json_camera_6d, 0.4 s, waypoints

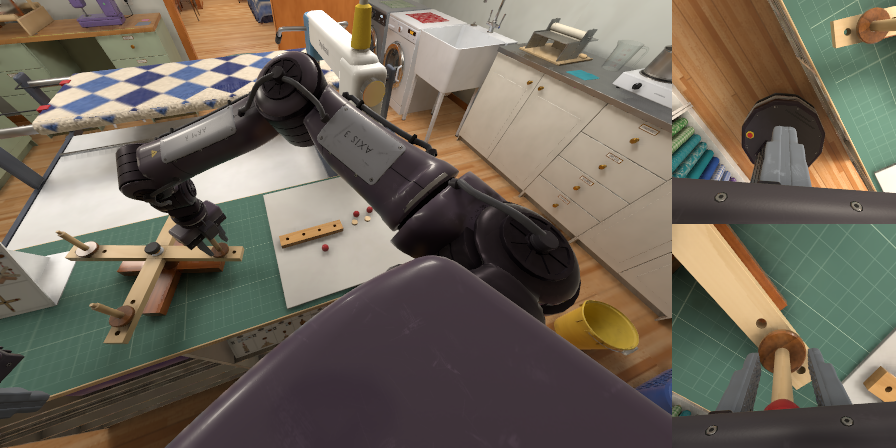R -330 56 616, -1 58 81, 50 -70 51, 42. L -420 244 308, 0 58 81, 27 -78 56, 0. Base. Head -44 54. Camera 656, 0 -59 -81
{"right": {"position": [-0.330, 0.056, 0.616], "rotation": [-0.869, -0.409, 0.280, 0.495, -0.704, 0.510], "gripper": 0.042}, "left": {"position": [-0.420, 0.244, 0.308], "rotation": [-0.962, -0.225, 0.157, 0.274, -0.779, 0.563], "gripper": 0.000}, "base": [0.000, 0.000, 0.000], "head": [-0.764, 0.943]}

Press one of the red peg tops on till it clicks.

{"right": {"position": [-0.329, 0.033, 0.583], "rotation": [-0.869, -0.404, 0.285, 0.494, -0.705, 0.508], "gripper": 0.042}, "left": {"position": [-0.421, 0.244, 0.308], "rotation": [-0.962, -0.225, 0.157, 0.274, -0.779, 0.563], "gripper": 0.000}, "base": [0.000, 0.000, 0.000], "head": [-0.763, 0.943]}
